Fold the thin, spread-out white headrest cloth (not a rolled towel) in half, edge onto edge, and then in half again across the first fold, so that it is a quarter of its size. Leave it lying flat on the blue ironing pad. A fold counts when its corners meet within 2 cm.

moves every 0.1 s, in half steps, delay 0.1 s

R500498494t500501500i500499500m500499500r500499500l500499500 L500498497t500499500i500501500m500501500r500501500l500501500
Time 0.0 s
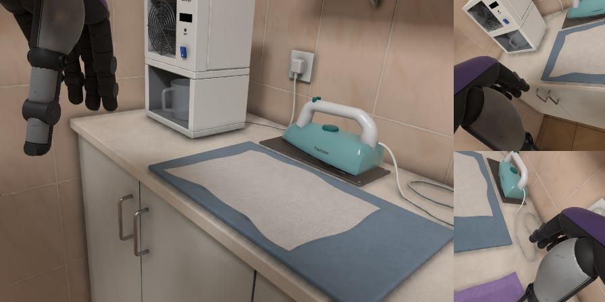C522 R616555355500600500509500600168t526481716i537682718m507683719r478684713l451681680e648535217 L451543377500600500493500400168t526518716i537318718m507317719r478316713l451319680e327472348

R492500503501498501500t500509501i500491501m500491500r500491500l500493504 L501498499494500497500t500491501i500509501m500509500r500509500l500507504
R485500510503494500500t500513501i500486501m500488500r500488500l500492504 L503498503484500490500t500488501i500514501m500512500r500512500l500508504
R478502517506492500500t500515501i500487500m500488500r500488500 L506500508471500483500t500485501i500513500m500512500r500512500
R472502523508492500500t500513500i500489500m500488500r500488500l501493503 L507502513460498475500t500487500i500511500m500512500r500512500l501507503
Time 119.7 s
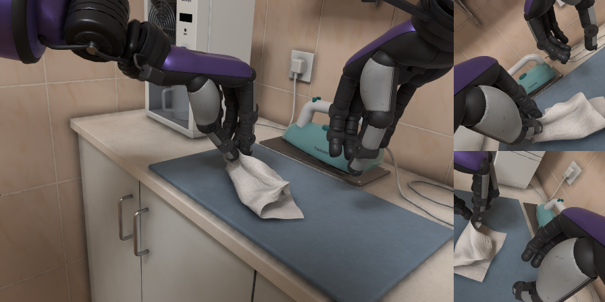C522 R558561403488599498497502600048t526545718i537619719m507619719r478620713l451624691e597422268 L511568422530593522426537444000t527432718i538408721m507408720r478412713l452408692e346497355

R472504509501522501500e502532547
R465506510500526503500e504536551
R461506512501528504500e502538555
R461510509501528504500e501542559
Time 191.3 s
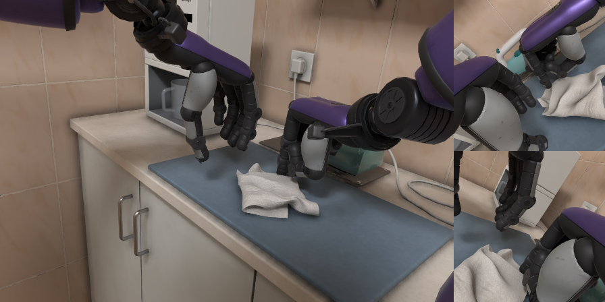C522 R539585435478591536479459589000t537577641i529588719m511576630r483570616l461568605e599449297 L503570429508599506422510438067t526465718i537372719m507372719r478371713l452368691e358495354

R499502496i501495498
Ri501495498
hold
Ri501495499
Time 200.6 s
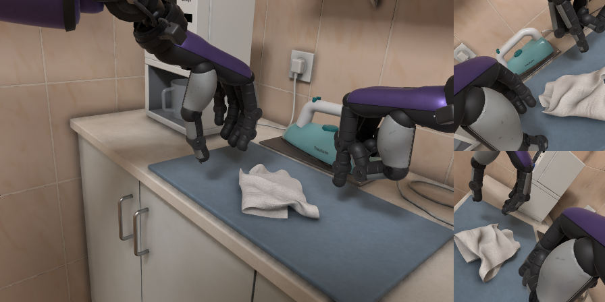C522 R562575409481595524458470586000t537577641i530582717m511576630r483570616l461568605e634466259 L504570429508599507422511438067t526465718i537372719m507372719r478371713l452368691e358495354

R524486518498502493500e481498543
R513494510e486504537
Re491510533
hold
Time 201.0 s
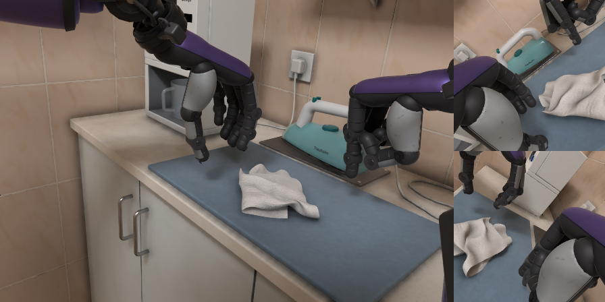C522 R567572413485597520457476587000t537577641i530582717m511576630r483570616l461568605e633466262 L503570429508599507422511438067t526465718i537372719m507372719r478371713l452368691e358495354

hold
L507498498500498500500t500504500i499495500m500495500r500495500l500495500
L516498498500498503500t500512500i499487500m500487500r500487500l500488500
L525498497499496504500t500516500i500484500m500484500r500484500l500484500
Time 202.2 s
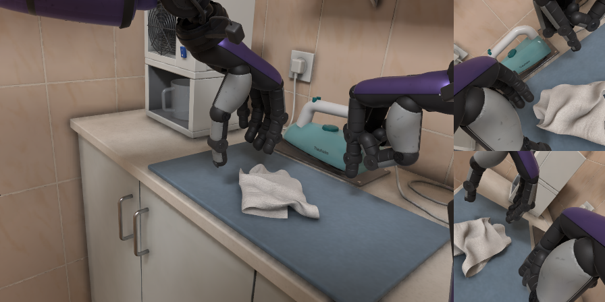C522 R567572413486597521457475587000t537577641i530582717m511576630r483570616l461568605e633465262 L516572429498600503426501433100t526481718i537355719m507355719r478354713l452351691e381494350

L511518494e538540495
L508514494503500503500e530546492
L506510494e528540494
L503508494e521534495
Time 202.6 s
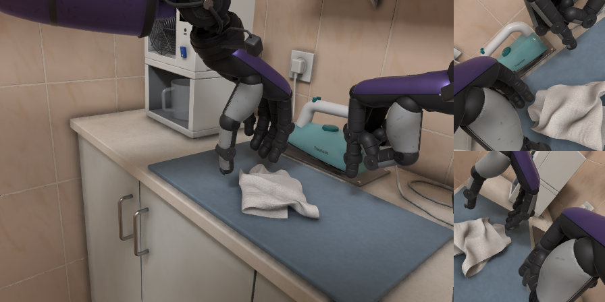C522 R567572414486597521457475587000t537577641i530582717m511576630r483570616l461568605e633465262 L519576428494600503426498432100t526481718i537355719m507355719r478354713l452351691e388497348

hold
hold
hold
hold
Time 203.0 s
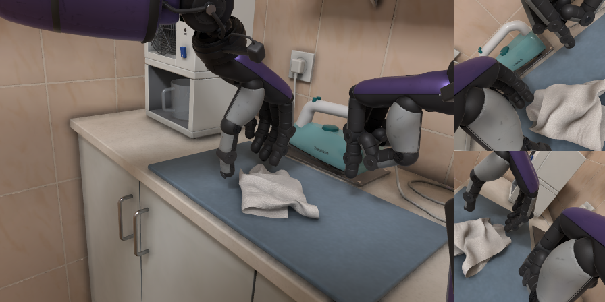C522 R567572413486597521457475587000t537577641i530582717m511576630r483570616l461568605e633465262 L519577428494600504426498432100t526481718i537355719m507355719r478354713l452351691e388499349

hold
L499506499
L500514497
L499520496500498500500
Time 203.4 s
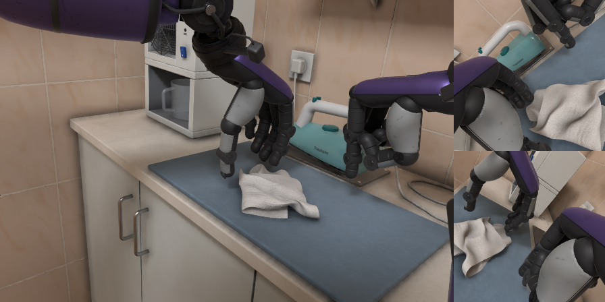C522 R567572413486597521457475587000t537577641i530582717m511576630r483570616l461568605e633465262 L519578428494600504426498432100t526481718i537355719m507355719r478354713l452351691e388499349

L499520496
L499516499
L500510497
L499504496
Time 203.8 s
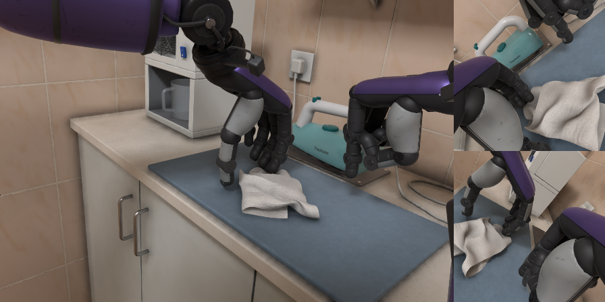C522 R567572413486597521457475587000t537577641i530582717m511576630r483570616l461568605e633465262 L519583428494600504427498432100t526481718i537355719m507355719r478354713l452351691e388501349

L499500496
hold
hold
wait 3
L497496497
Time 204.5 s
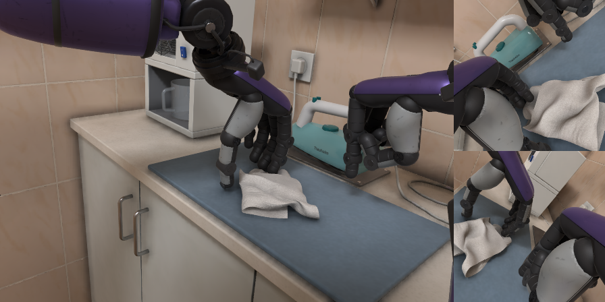C522 R567572413486597521457475587000t537577641i530582717m511576630r483570616l461568605e633465262 L519583428494600504427498432100t526481718i537355719m507355719r478354713l452351691e388502349

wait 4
L499498496
hold
L499498496
hold
L499500496
hold
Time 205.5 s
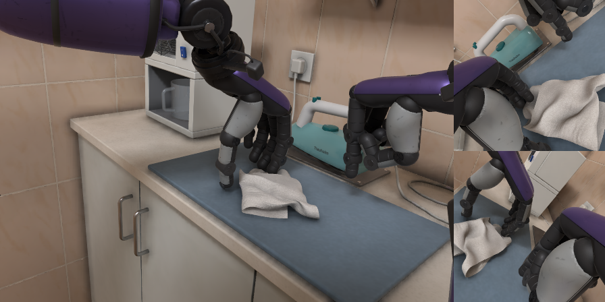C522 R567572413486597521457475587000t537577641i530582717m511576630r483570616l461568605e633465262 L519583428494600504427498432100t526481718i537355719m507355719r478354713l452351691e388502349

hold
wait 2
L491496497
L484498496
L479498496
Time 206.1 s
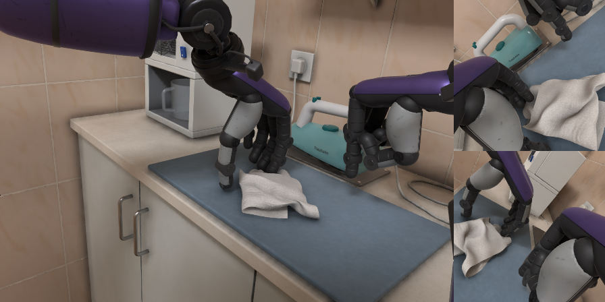C522 R567572413486597521457475587000t537577641i530582717m511576630r483570616l461568605e633465262 L519584428494600504427498432100t526481718i537355719m507355719r478354713l452351691e387502349

L479498496
L480498495
L482500496
L490498496
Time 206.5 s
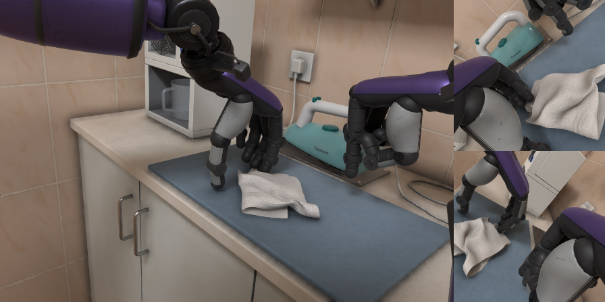C522 R567572413486597521457475587000t537577641i530582717m511576630r483570616l461568605e633465262 L514584428494600505427499432100t526481718i537355719m507355719r478354713l452351691e381501351

L496498496
L499498496
hold
hold
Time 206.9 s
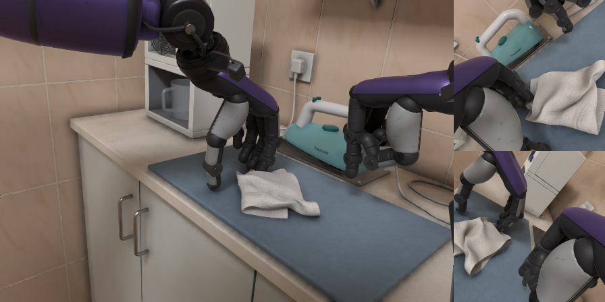C522 R567572413486597521457475587000t537577641i530582717m511576630r483570616l461568605e633465262 L513584428494600504427498432100t526481718i537355719m507355719r478354713l452351691e380501351

L497498497i500500501
L491498497
L486498497
L480500497i499501500
L480500497
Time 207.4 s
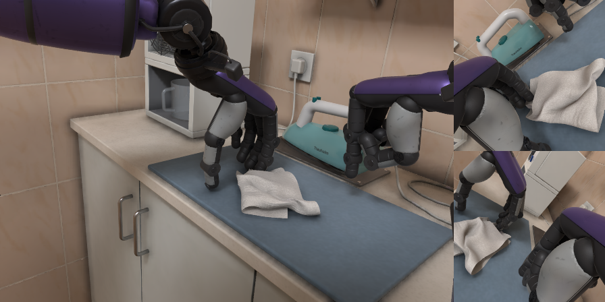C522 R567572413486597521457475587000t537577641i530582717m511576630r483570616l461568605e633465262 L511584428494600504427499432101t526482718i537354720m507355719r478354713l452351691e378501352

L482498496i499502500
L484498496
L489498497
Li500502499
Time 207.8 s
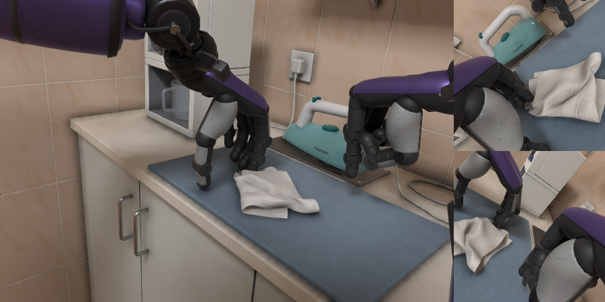C522 R567572413486597521457475587000t537577641i530582717m511576630r483570616l461568605e633465262 L508584428495600505427499432101t526482718i536355720m507355719r478354713l452351691e374500353

hold
hold
Li501500500
hold
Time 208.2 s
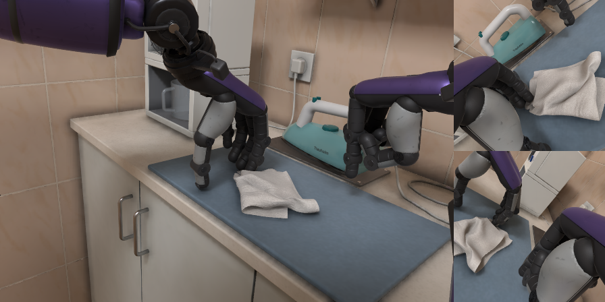C522 R567572413486597521457475587000t537577641i530582717m511576630r483570616l461568605e633465262 L507584428494600504427498432100t526482718i536356719m507355719r478354713l452351691e374500353

hold
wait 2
Re500528525
Re506540523 Li500499501
Re509548522
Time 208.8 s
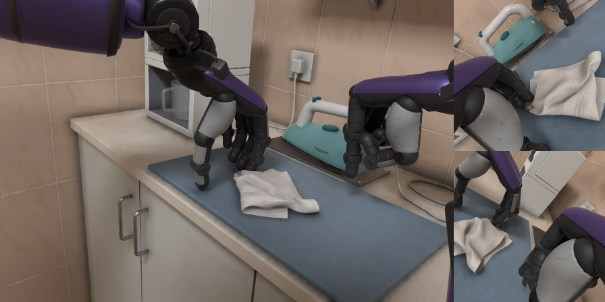C522 R567572413486597521457475587000t537577641i530582717m511576630r483570616l461568605e633466261 L507584428494600504427498432100t526482718i537356719m507355719r478354713l452351691e374500352

Re507546524
Re506542523
Re507548521 L500500497
Re506548523
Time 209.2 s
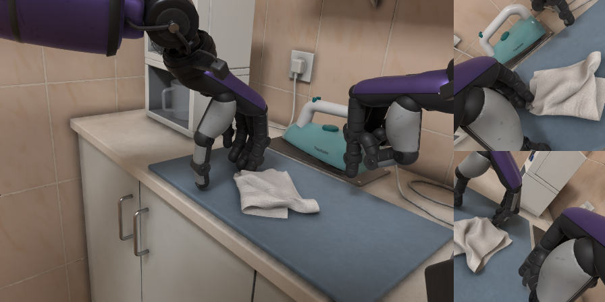C522 R567572414486597521457475587000t537577641i530582717m511576630r483570616l461568605e636472260 L507584428494600504427499432100t526482718i537355720m507355719r478354713l452351691e374500353

Re506546520
R490494490501502501500 Li500499499
R471490478503506503500e490488516
R459486471506510503500e487474513
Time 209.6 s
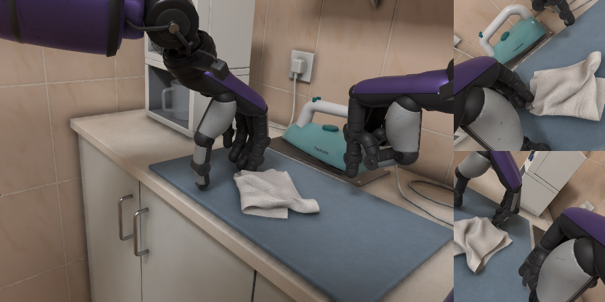C522 R567572413486597521458475587000t537577641i530582717m511576630r483570616l461568605e639479259 L507584428494600504427499432100t526482718i537356720m507355719r478354713l452351691e374500353

R456488471506512503500e486476517 Li500498500
R457490472504510501500e486484523
R457496472503510500500e488488524 Li500500501
R451500472503510503500e493502524
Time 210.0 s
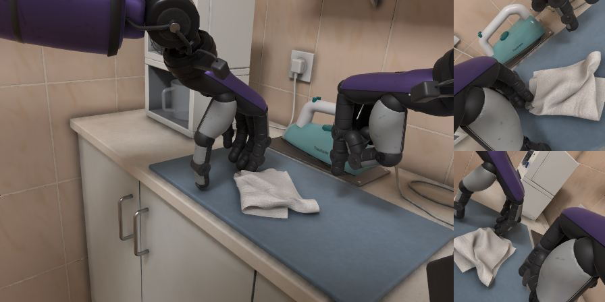C522 R558570408486595526466470589000t537577641i530582717m511576630r483570616l461568605e639476255 L507584428494600504427498432101t526482718i536355719m507355719r478354713l452351691e374501352

R444500471504510504500e496522530
R443504470506510503500e498528531
R433506471506512503500e495534543
R422512472507514504500e485524558
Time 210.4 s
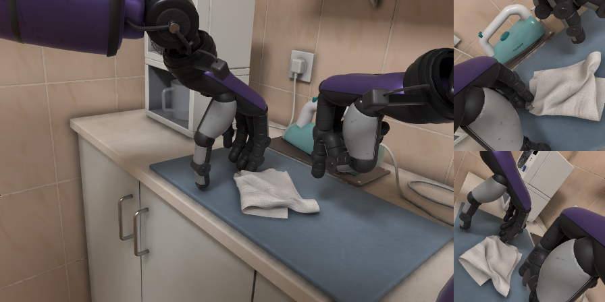C522 R547569403487594532476466591000t537577641i530582717m511576630r483570616l461568605e641482254 L507584428494600504427499432100t526482718i537355720m507355719r478354713l452351691e374500353

R416524474510514504500e470498577 Li501500499
R416534477510512504500e458480593
R438546484506506503500e450468591
R466556492e456468574
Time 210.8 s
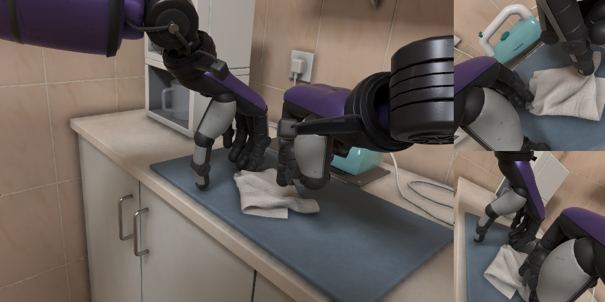C522 R530573398489591540488459590000t537577641i530582717m511576630r483570616l461568605e637484265 L507584428494600504427499432101t526482718i537355719m507355719r478354713l452351691e374501353

R489554495e468482553
R497538497e475488540 Li499500501
R500518497e483494529
Re488498521
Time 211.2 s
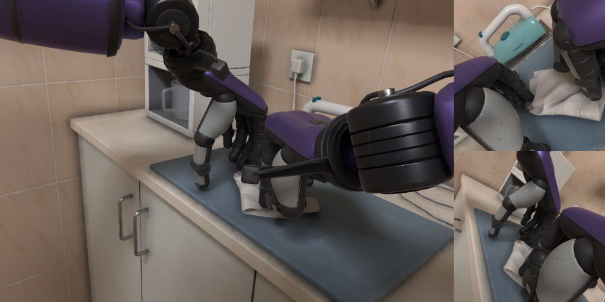C522 R526583398488590541489458590000t537577641i530582717m511576630r483570616l461568605e632480274 L507584428494600504427499432100t526482718i537355719m507355719r478354713l452351691e374500353

hold
R501500496
hold
hold
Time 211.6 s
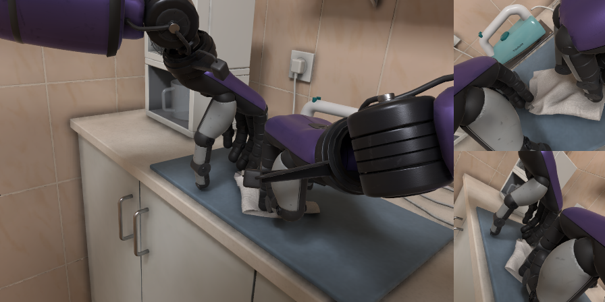C522 R526584397488591540488458590000t537577641i530582717m511576630r483570616l461568605e632480274 L507584428494600504427499432101t526482718i536355720m507355719r478354713l452351691e374500353

R501500499
R501502501
Li501500499
hold
Ri499503501
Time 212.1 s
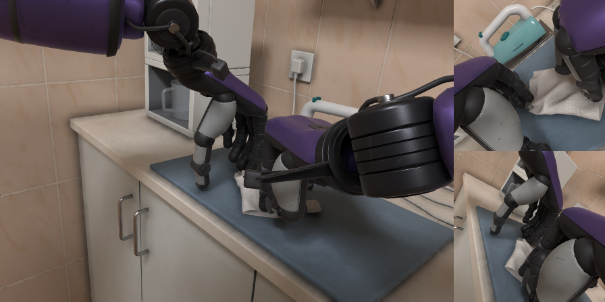C522 R526585398488591540488459590000t537577641i530582717m511576630r483570616l461568605e632480274 L507584428494600504427499432101t526482718i536355720m507355719r478354713l452351691e374500353

hold
Ri499503501
Ri500502501
Li500501501
R500500497
hold
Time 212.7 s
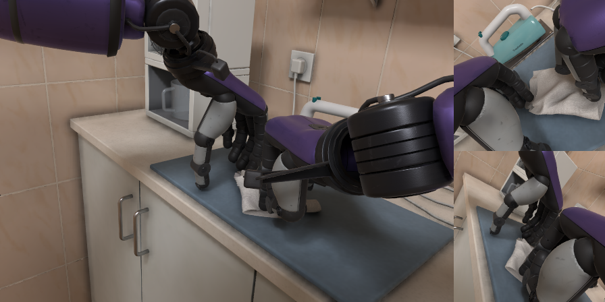C522 R526585398488591540488459590000t537577641i530584718m511576630r483570616l461568605e632480274 L507584428494600504427498432101t526482718i537355719m507355719r478354713l452351691e374500353

R500500497
R500502497
hold
Ri499502500
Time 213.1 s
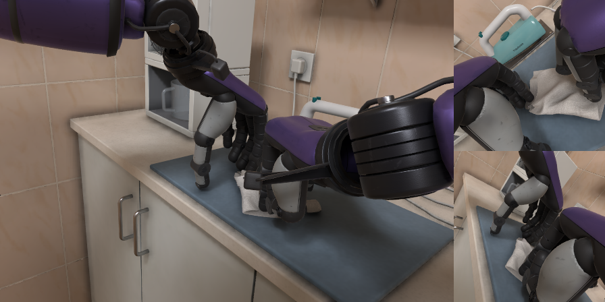C522 R526585398488591540488458590000t537577641i530584718m511576630r483570616l461568605e632480274 L507584428494600504427499432100t526482718i537355720m507355719r478354713l452351691e374500353

hold
hold
Ri499505502
hold
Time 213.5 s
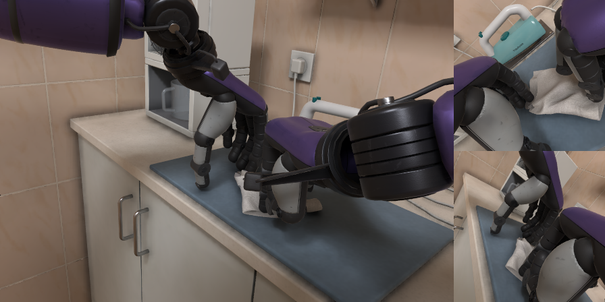C522 R526585398488591540488458590000t537577641i530582717m511576630r483570616l461568605e632481274 L507584428494600504427499432100t526482718i537355720m507355719r478354713l452351691e374500353

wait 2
R500498500 Li500500499
hold
R499500499
R493500499
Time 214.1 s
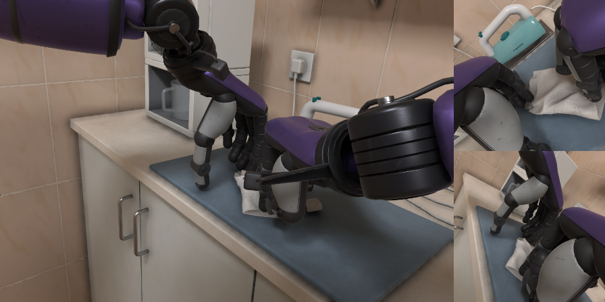C522 R526585398488591540488459590000t537577641i530584718m511576630r483570616l461568605e632480274 L507584428494600504427498432101t526482718i537355719m507355719r478354713l452351691e374500353

R487500499
R483500497 Li499500501
R484502496
R484502496
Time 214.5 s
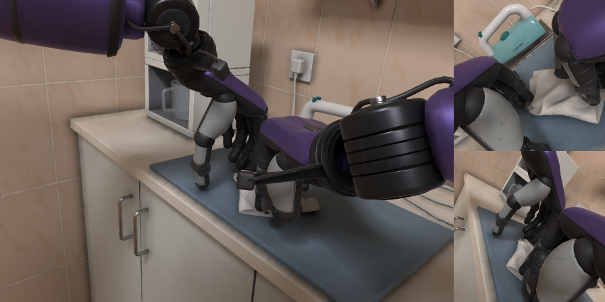C522 R524585398488591540488458590000t537577641i530585718m511576630r483570616l461568605e631480276 L507584428494600504427498432100t526482718i537355719m507355719r478354713l452351691e374500353

R486502497
Ri499501500
R497500497500500500500 Li501500500
hold
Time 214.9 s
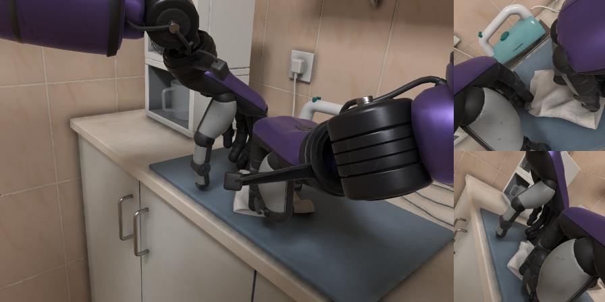C522 R521585398488591540488458590000t537577641i530585718m511576630r483570616l461568605e629480279 L507584428494600504427498432100t526482718i536355720m507355719r478354713l452351691e374500353

Ri499502500
hold
R500492497i499504501
R503480497e479472516
R513464496e480448503
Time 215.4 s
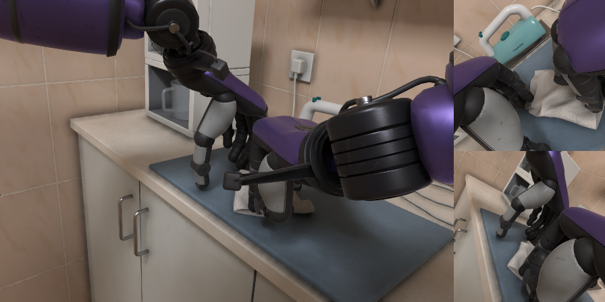C522 R521585397488591540489458590000t537577641i530582717m511576630r483570616l461568605e629479279 L507584428494600504427499432100t526482718i537355720m507355719r478354713l452351691e374500353

R535450495497496497500i499503501
R559446496494490494500
R576456499491486494500i500502501
R583468503490486496500
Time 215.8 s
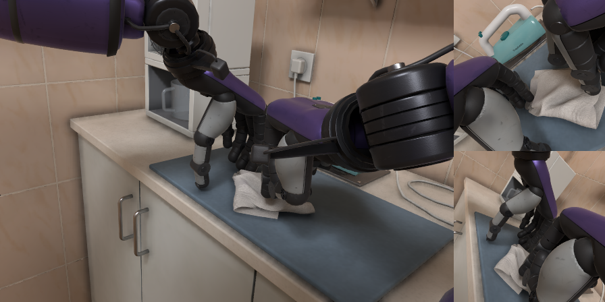C522 R528576397488591539484459590000t537577641i530583718m511576630r483570616l461568605e631470269 L507584428494600504427498432100t526482718i537355720m507355719r478354713l452351691e374500353

R586478509491486494500
R591482513490486493500
R592486517489486492500 Li500500499
R589484523490486490500
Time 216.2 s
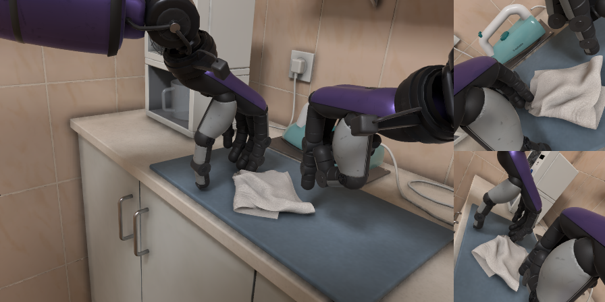C522 R546572398486594532472466590000t537577641i530584718m511576630r483570616l461568605e633460256 L507584428494600504427498432100t526482718i537355720m507355719r478354713l452351691e374500353

R581488523491486489500
R571490522493490490500
R555494518491492492500 Li500500501
R540496511494496492500
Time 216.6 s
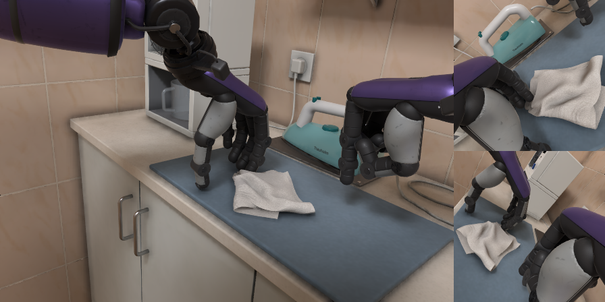C522 R563571402486596525459472587000t537577641i530584718m511576630r483570616l461568605e622443258 L507584428494600504427498432101t526482718i537355719m507355719r478354713l452351691e374501352

R520498505
R506500500500502494500
hold
hold
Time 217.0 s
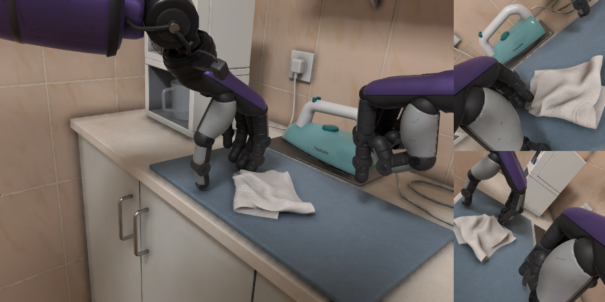C522 R569570404488597522456475586000t537577641i530584718m511576630r483570616l461568605e616437262 L507584428494600504427498432101t526482718i537355720m507355719r478354713l452351691e374501353

hold
R486498483501504501500
R467498471503508506500
R448500461507510507500
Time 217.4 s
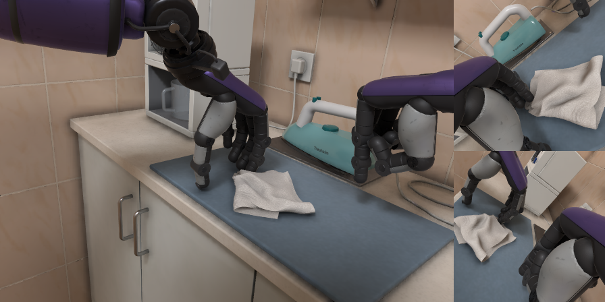C522 R567571403489597522457475587000t537577641i530584718m511576630r483570616l461568605e616438261 L507584428494600504427498432100t526482718i537355720m507355719r478354713l452351691e374500353

R436504457510512510500
R431508459509514511500e566602489
R429508461509512511500e554600502
R425508469507512510500e543604519
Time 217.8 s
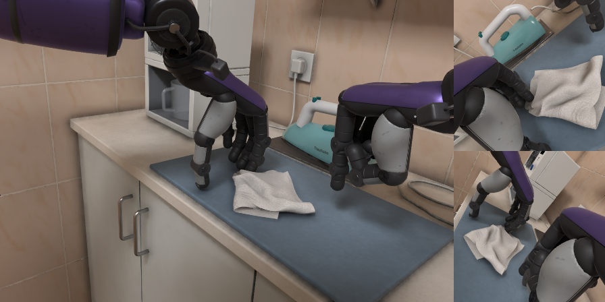C522 R554572396486595529468468589000t537577641i530584718m511576630r483570616l461568605e631453251 L507584428494600504427498432100t526482718i537355720m507355719r478354713l452351691e374500353

R425514474507512510500e525590541
R428522486507512510500e501556565
R429528493507508510500e483532581
R448540499504504507500e479528580
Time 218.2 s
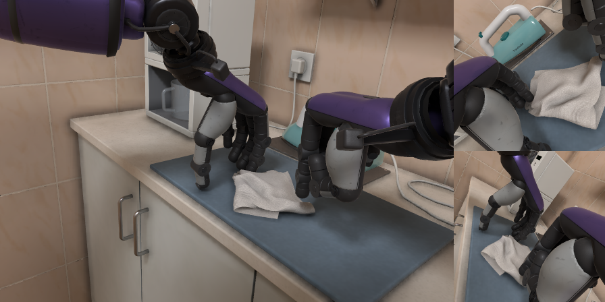C522 R538574391485592536481462590000t537577641i530584718m511576630r483570616l461568605e637469255 L507584428494600504427499432100t526482718i537355720m507355719r478354713l452351691e374500353

R470546502503500506500e490542562
R490542502e495538543 Li500500499
R499528501e495528531
R500514497e495518523
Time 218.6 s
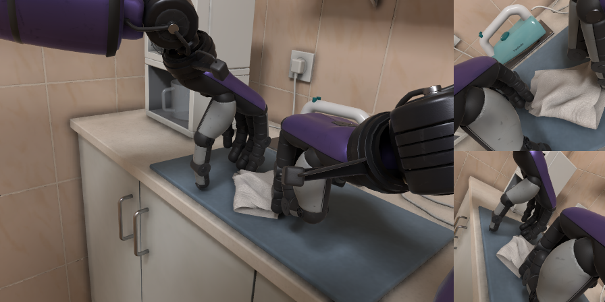C522 R531583392484591538485460590000t537577641i530584718m511576630r483570616l461568605e635474265 L507584428494600504427499432100t526482718i537355719m507355719r478354713l452351691e373500353

Re495512520
R501500496 Li500500501
Li500501501
hold
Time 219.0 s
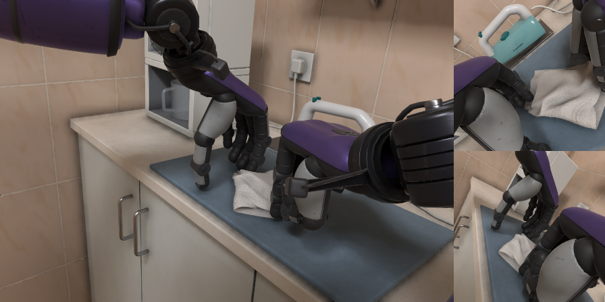C522 R531585392483591538484460590000t537577641i530584718m511576630r483570616l461568605e636477264 L507584428494600504427498432101t526482718i537354719m507355719r478354713l452351691e374500352

hold
hold
R501500499
R500502500
R499502499
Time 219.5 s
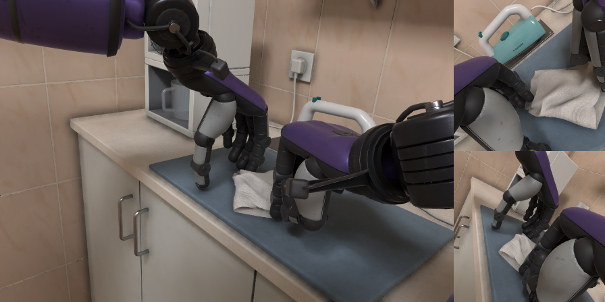C522 R531585392483591538484460590000t537577641i530584718m511576630r483570616l461568605e636477264 L507584428494600504427498432100t526482718i537355720m507355719r478354713l452351691e374500352

R500502497
hold
hold
R500502497
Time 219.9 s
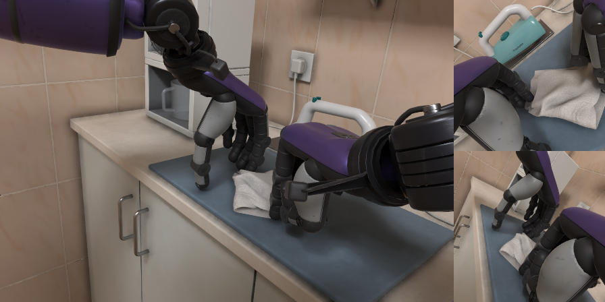C522 R531586392483591538484459590000t537577641i530584718m511576630r483570616l461568605e636478265 L507584428494600504427499432100t526482718i537355720m507355719r478354713l452351691e374500353

hold
Ri500499500
hold
hold
R501502499i499500500
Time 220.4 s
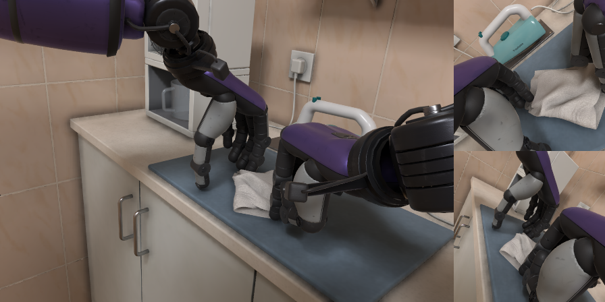C522 R530586392483591538484459590000t537577641i530583718m511576630r483570616l461568605e636478265 L507584428494600504427499432100t526482718i537355720m507355719r478354713l452351691e374500352

Ri499500500 Li500500499
L497492497
L496482499
L493464493
L491452480i500500501
